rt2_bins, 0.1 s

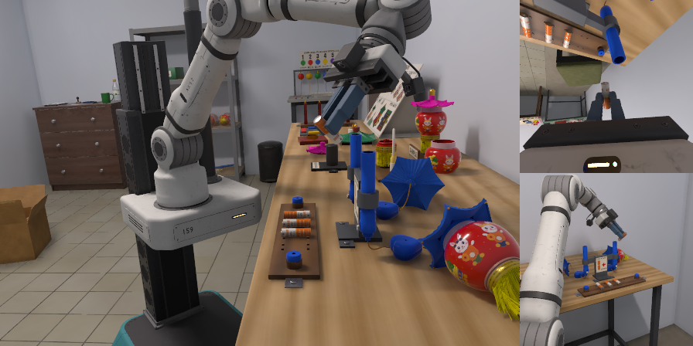R 674 -18 204, -1 -72 -69, 99 -11 10, 13. Base. Camera 1090 -415 287, -81 53 -25, 56 82 -6

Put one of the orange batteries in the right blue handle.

0 134 134 129 112 133 139 255 128 128 128
